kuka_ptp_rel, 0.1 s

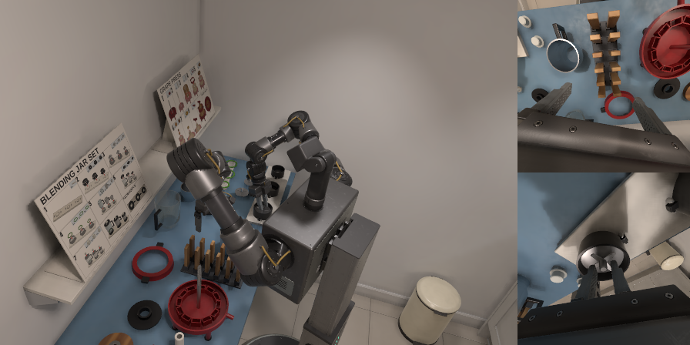R joints 101 42 -127 110 -67 18 -19, 401 -325 70, -34 5 -94, -14 -99 0, 25. L joints 138 6 -126 122 -41 27 -158, 411 80 270, 0 0 -100, 0 100 0, 110. Torso joints 783. Base. Camera -281 976 1364, 39 -70 -60, -83 -55 10

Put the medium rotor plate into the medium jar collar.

R: PTP_REL {A1 1.53, A2 0.69, A3 0.51, A4 0.51, A5 -0.83, A6 0.73, A7 0.30}
